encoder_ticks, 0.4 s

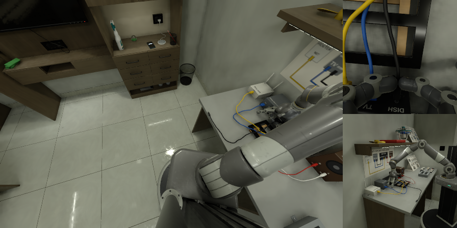R joints 55 45 13 84 -30 62 -84, 485 -463 32, -3 -1 -100, 87 50 -3, 1, tips 0 -16 158, 30 101 173, 0 8 160, -30 103 172. Torso joints 667. Base. Camera 6 169 741, 51 9 -86, 18 -98 0
2676,2562,2194,3002,1702,2757,1089,1,0,-16,158,30,101,173,0,8,160,-30,103,172,667,0,0,2048

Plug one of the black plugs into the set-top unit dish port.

2677,2560,2195,3003,1702,2741,1088,0,0,-10,155,30,95,176,0,-2,155,-30,97,175,667,0,0,2048
